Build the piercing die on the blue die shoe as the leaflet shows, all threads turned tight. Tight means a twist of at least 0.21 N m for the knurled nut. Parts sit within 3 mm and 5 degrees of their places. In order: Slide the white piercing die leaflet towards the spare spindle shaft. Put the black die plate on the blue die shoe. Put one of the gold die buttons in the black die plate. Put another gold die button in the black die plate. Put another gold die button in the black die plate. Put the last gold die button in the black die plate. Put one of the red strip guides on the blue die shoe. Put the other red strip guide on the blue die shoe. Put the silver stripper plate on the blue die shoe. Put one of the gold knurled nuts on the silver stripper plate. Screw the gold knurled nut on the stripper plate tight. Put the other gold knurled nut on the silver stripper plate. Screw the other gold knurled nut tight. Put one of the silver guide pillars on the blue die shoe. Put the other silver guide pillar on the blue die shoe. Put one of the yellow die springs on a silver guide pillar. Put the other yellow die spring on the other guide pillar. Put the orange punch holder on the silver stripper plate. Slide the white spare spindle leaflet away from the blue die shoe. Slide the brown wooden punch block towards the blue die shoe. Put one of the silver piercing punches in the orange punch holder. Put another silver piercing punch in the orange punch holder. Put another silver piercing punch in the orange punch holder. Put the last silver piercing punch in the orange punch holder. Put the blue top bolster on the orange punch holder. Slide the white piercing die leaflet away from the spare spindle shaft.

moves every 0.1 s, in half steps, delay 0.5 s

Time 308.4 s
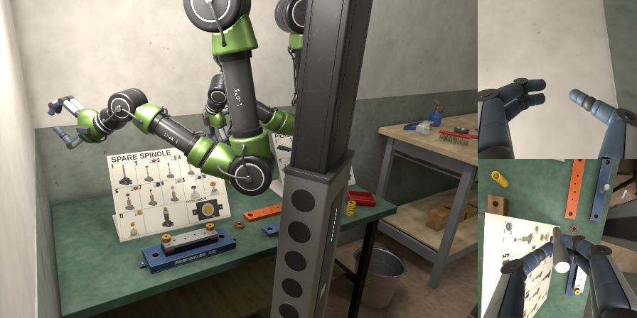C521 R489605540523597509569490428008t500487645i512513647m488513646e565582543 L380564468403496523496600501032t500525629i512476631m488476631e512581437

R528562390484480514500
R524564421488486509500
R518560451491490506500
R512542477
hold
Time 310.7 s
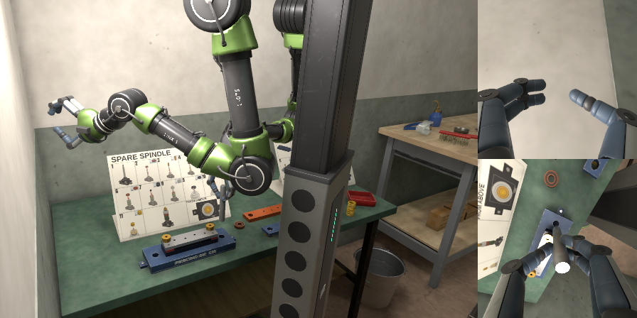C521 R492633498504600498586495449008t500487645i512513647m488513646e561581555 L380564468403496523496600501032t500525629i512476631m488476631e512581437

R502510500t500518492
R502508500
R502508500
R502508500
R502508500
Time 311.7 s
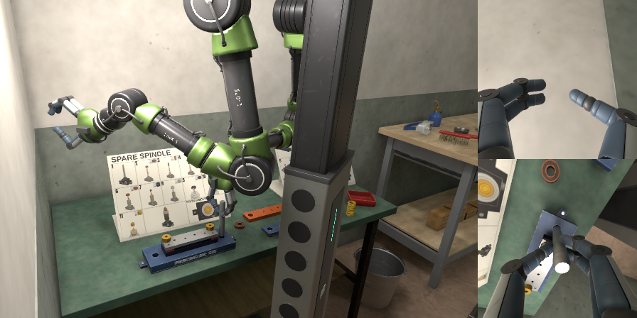C521 R492646498505600497586495449008t500487645i512513647m488513646e561581555 L380564468403496523496600501032t500525629i512476631m488476631e512581437

R502502500
hold
hold
R502510500
R502518500
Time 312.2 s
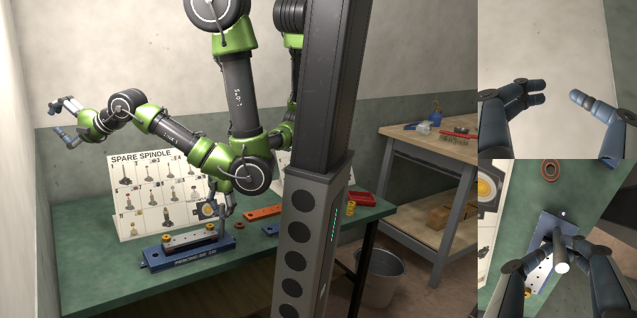C521 R492648498505600497586495449008t500487645i512513647m488513646e561581555 L380564468403496523496600501032t500525629i512476631m488476631e512581437

R502522500
R502516500
R500508500
R500502500
hold
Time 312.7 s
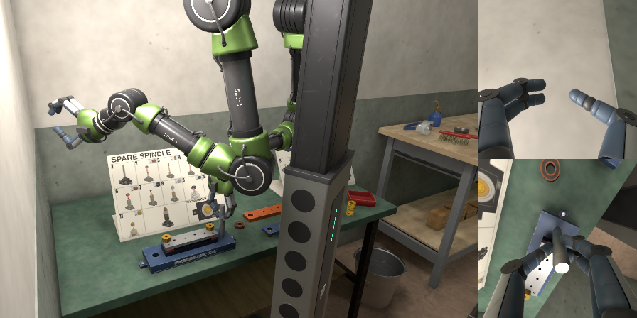C521 R492650498505600497586495449008t500487645i512513647m488513646e561581555 L380564468403496523496600501032t500525629i512476631m488476631e512581437

hold
R502502500t500509497i500490496m500492497
Rt500499500i500499500m500499500
Rt500499500i500501500m500501500
Rt500498500i500503500m500503500
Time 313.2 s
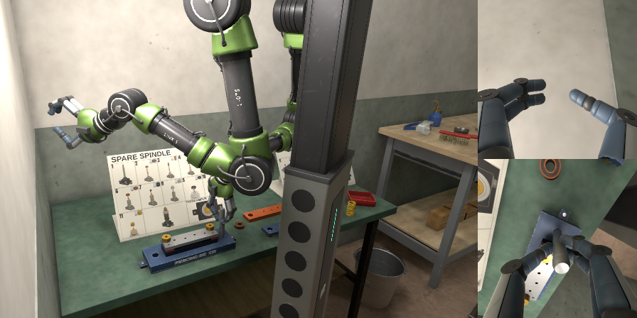C521 R492653498504600497586495449010t500486645i512513647m488513646e560581554 L380564468403496523496600501032t500525629i512476631m488476631e512581437

Rt500497500i500504500m500504500
Rt500493500i500508500m500508500
Rm500508500
Rm500504500
Rt500498500
hold
Ri500500499
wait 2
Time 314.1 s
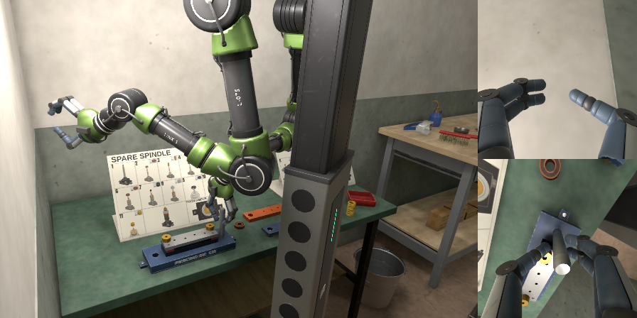C521 R492653498505600497586495449024t500479645i512521647m488521646e560581554 L380564468403496523496600501032t500525629i512476631m488476631e513581437

R502474502
R500446502t500497500i500503500m500503500
R498410502500502500500
R496388511500506500500
R484388538502518500500
R472400569506532499500
R462420598508544498500
R459432613510550500500
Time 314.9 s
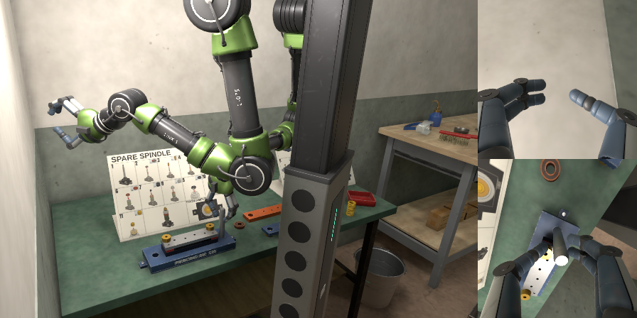C521 R492648498504600497586495449030t500476645i512523646m488523646e561581555 L380564468403496523496600501032t500525629i512476631m488476631e512581437

R458440621510554500500
R461442625511554502500
R463440624513552501500
R463436622513548501500
R462432619513544501500
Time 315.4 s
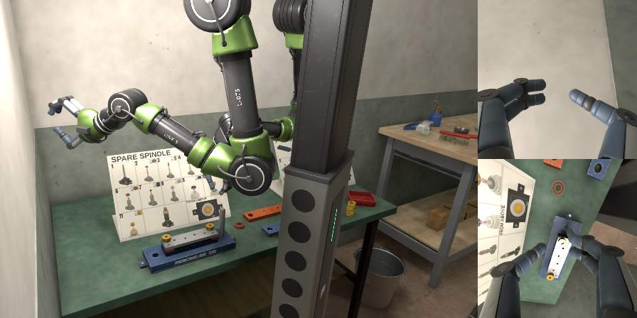C521 R487627510505600499575496434033t500474645i512525646m488525646e564581553 L380564468403496523496600501032t500525629i512476631m488476631e513581437

R462430619511542502500
R462430620511542504500
R463434622511542504500
R461446627509544504500
R462460629507548503500
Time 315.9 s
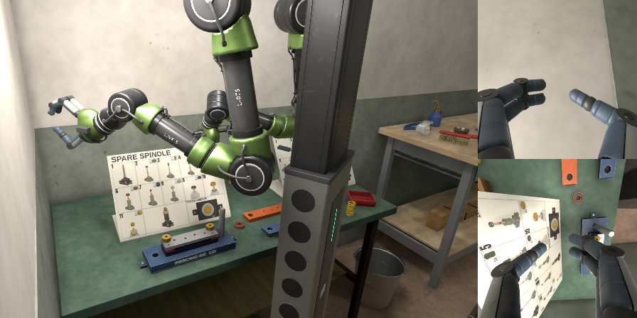C521 R479615535504600503547501412033t500474645i512525646m488525646e565582544 L380564468403496523496600501032t500525629i512476631m488476631e512581437

R461488633503552503500
R463516633501556504500
R468548627499556506500
R476572618497556507500
R486592605495554507500
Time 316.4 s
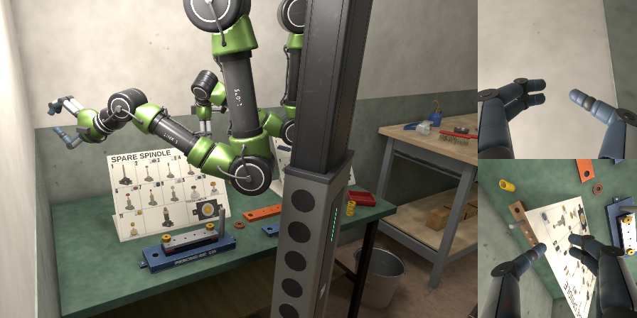C521 R471602561504600507518507402033t500474645i512525646m488525646e552583538 L380564468403496523496600501032t500525629i512476631m488476631e512581437

R494604595495552507500
R501616580495548507500
R505620564497542505500
R509608543497530505500
R509588523498518502500
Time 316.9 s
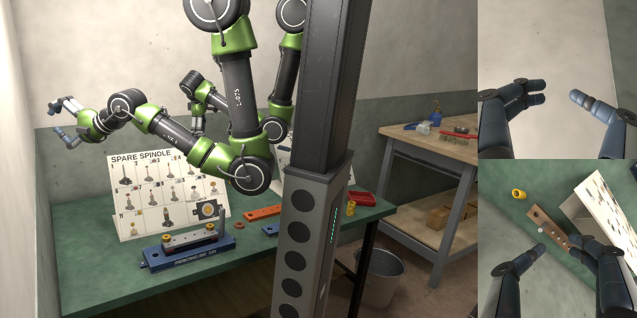C521 R464608586504600504479505402033t500474645i512525646m488525646e537583540 L379564469403496524496600501032t500525629i512476631m488476631e512581437

R506556509
R505528503502504502500
R502508500
hold
R502500500500500500500
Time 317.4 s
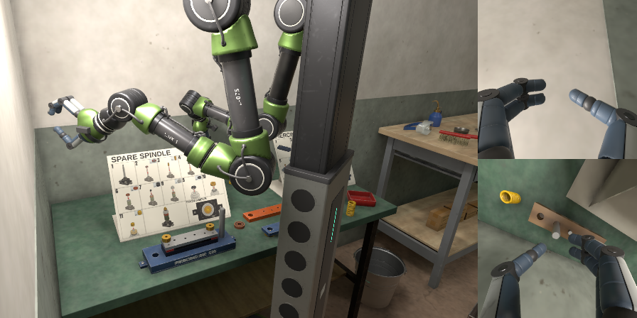C521 R465631601501600500451500413033t500474645i512525646m488525646e532582545 L380564469403496523496600501032t500525629i512476631m488476631e513581437

R502500500
R502512500
R502536500
R502558500
R502572500
R502566500
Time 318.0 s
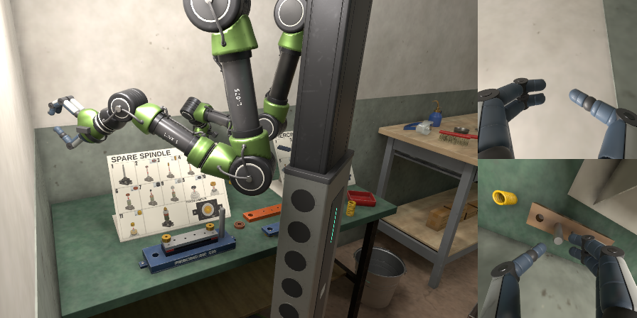C521 R465637601500600500449500414033t500474645i512525646m488525646e532582545 L380564468403496523496600501032t500525629i512476631m488476631e513581437

R502552498
R502532498
R502516498
R502506500
hold
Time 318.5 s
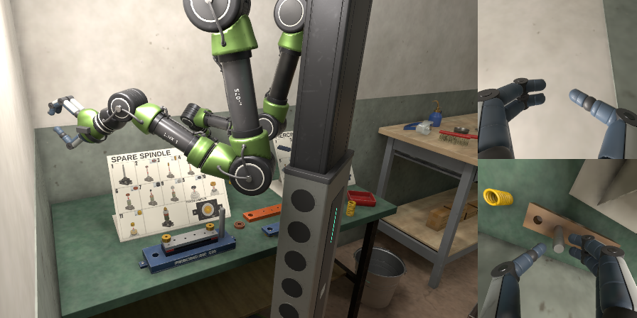C521 R465645602500600500449500414033t500474645i512525646m488525646e532582545 L380564468403496523496600501032t500525629i512476631m488476631e513581437

hold
Rt500504500i500497500m500496500
Rt500505500i500496500m500495500
Rt500505500i500496500
Rt500505500i500496500m500495500
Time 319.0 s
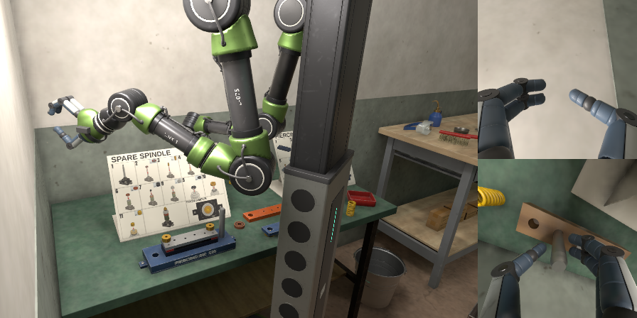C521 R465652601500600500449500414033t500474645i512525646m488525646e531582546 L380564469403496523496600501032t500525629i512476631m488476631e513581437

Rt500505500i500496500m500495500
Rt500505500i500496500m500495500
Rt500505500i500496500m500495500
Rt500505500i500496500m500495500
Rt500499500i500496500m500495500
Rt500499500i500499500m500501500
